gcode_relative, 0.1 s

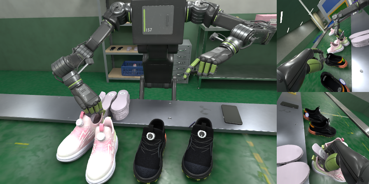R 533 -224 90, -27 9 -96, 60 80 -9, 0, tips 16 36 123, 17 55 124, 7 46 62, -11 43 56, -22 42 51. L 500 173 227, 20 -28 -94, -54 77 -34, 0, tips 33 -78 95, 29 -110 122, 5 -40 64, -10 -38 59, -22 -38 54. Camera 1147 40 513, -88 -13 -46, -13 99 -3

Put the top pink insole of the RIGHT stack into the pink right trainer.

T1 G91 G1 X0.4 Y-0.5 Z-1.7 A-0.3 B-0.3 C0.0 S0.0
T1 M100 (index) -1.0 0.9 0.4
